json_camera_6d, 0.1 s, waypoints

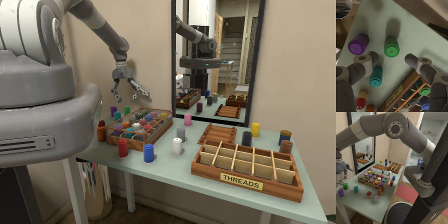R -240 -78 1066, 5 94 32, 99 -8 7, 45, tips 0 -35 176, 30 125 157, 0 33 178, -30 125 157. Base. Camera 375, -1 -95 -32
{"arm": {"position": [-0.240, -0.078, 1.066], "rotation": [-0.096, -0.318, 0.943, 0.994, -0.081, 0.074], "gripper": 0.045, "thumb": [0.000, -0.035, 0.176], "index": [0.030, 0.125, 0.157], "middle": [0.000, 0.033, 0.178], "ring": [-0.030, 0.125, 0.157]}, "base": [0.000, 0.000, 0.000]}

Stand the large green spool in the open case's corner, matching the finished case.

{"arm": {"position": [-0.237, -0.044, 1.072], "rotation": [-0.095, -0.317, 0.944, 0.994, -0.080, 0.073], "gripper": 0.045, "thumb": [0.000, -0.033, 0.176], "index": [0.030, 0.125, 0.157], "middle": [0.000, 0.031, 0.178], "ring": [-0.030, 0.125, 0.157]}, "base": [0.000, 0.000, 0.000]}
